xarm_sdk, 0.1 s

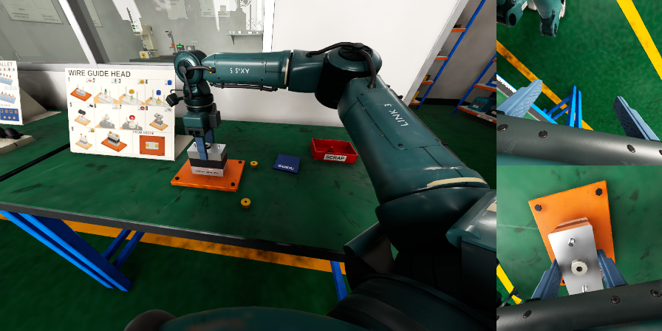R 527 -130 90, 0 0 -100, 80 -60 0, 52. L 265 387 240, 0 0 -100, 0 100 0, 110. Base. Head -28 37. Camera 106 -41 344, 70 -37 -60, -47 -88 0
right.set_servo_cartesian([526.6, -129.9, 89.6, 179.9, -0.2, 53.3])
right.set_gripper_position(399)
left.set_servo_cartesian([264.6, 387.5, 240.1, 179.9, 0.0, 180.0])
left.set_gripper_position(850)
base.move(0.0, 0.0, 0.0)
head.move(-28.0, 37.0)

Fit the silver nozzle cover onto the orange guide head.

right.set_servo_cartesian([526.6, -129.9, 86.6, 179.8, -0.2, 53.4])
right.set_gripper_position(322)
left.set_servo_cartesian([264.3, 387.5, 240.1, 179.9, 0.0, 180.0])
base.move(-0.2, 0.0, 0.0)
